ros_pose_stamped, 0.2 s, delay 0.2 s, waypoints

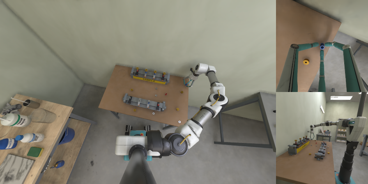R 616 -545 24, 0 0 -100, -37 -93 0, 25, tips 0 -20 199, 15 9 199, -16 9 199. Base. Camera 58 -11 1030, 41 1 -91, 2 -100 -1
pose: {position: {x: 0.6160, y: -0.5453, z: 0.0240}, orientation: {x: 0.983, y: -0.186, z: 0.000, w: 0.000}}
gripper: {position: 0.0252}
thumb: {thumb_x: 0.0000, thumb_y: -0.0204, thumb_z: 0.1989}
index: {index_x: 0.0155, index_y: 0.0088, index_z: 0.1992}
middle: {middle_x: -0.0164, middle_y: 0.0093, middle_z: 0.1991}
base: {forward: 0.0000, left: 0.0000, turn_left: 0.000}

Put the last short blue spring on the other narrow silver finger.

pose: {position: {x: 0.6161, y: -0.5453, z: 0.0238}, orientation: {x: 0.983, y: -0.185, z: 0.001, w: -0.001}}
gripper: {position: 0.0188}
thumb: {thumb_x: 0.0000, thumb_y: -0.0174, thumb_z: 0.1989}
index: {index_x: 0.0115, index_y: 0.0068, index_z: 0.1992}
middle: {middle_x: -0.0134, middle_y: 0.0073, middle_z: 0.1990}
base: {forward: 0.0002, left: -0.0003, turn_left: 0.000}
